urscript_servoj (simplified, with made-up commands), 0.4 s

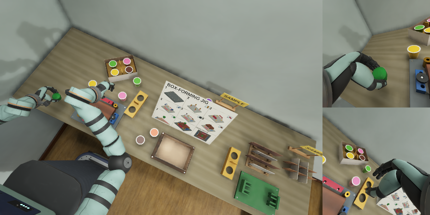R joints 62 15 -35 91 59 -128 102, 563 -30 248, 5 -1 -100, 99 -14 5, 34, tips 12 16 104, 18 62 105, 3 63 105. L joints 21 39 -26 125 48 -117 131, 459 230 137, 23 -25 -94, -73 -69 1, 32, tips 13 -16 104, 18 -61 105, 4 -61 105. Torso joints 290. Base. Camera 373 -315 964, 32 3 -95, 42 -90 11
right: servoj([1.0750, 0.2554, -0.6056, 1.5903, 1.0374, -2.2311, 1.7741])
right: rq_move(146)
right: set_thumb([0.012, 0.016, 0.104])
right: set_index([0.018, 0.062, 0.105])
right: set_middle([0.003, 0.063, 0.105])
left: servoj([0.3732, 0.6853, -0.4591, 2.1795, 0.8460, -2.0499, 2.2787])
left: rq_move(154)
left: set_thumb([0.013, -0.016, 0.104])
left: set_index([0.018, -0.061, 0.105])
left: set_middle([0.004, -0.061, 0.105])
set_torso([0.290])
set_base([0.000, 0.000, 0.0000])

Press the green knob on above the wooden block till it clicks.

right: servoj([1.1169, 0.2866, -0.5643, 1.5422, 1.0559, -2.2211, 1.7410])
right: set_thumb([0.012, 0.015, 0.104])
right: set_index([0.018, 0.063, 0.105])
left: servoj([0.5671, 0.4873, -0.5467, 2.1146, 0.9224, -2.2577, 2.3372])
left: rq_move(201)
left: set_thumb([0.015, -0.043, 0.096])
left: set_index([0.017, -0.043, 0.100])
left: set_middle([0.004, -0.051, 0.102])
